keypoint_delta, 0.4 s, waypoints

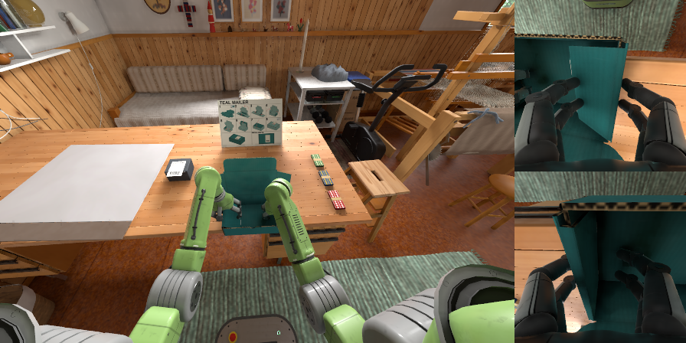R 82 692 425, 4 96 28, -100 7 -7, 46, tips 19 -31 147, 18 31 147, -18 31 146, -18 -31 146. L -121 661 401, 16 98 8, -98 17 -6, 58, tips 18 37 147, 18 -37 147, -18 -34 147, -18 38 147. Base. Head -4 45. Camera 1573, 0 71 71, 100 0 0

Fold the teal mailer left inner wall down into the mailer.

R498513499527496502481503500t500499500i500523503m500500500r500499500 L517499505473494494466515494t500500500i500501499m500497500r500500500 B500500500
